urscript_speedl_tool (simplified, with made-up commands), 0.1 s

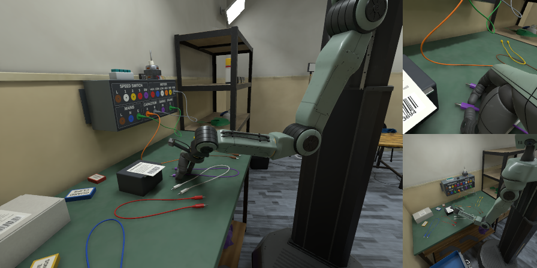R -111 374 665, -44 90 -1, -2 0 100, 0, tips 22 42 128, 25 67 130, 8 52 81, -13 49 72. Base. Camera 1173, -1 28 96, 100 3 0

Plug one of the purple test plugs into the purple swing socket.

speedl(in_tool([0.008, 0.000, -0.015, 0.00, 0.00, 0.00]), a=5)
rq_move(255)
set_thumb([0.004, 0.020, -0.010])
set_index([0.008, -0.023, -0.007])
set_middle([0.000, 0.000, 0.000])
set_ring([0.000, 0.002, -0.009])
set_base([0.000, 0.000, 0.00])
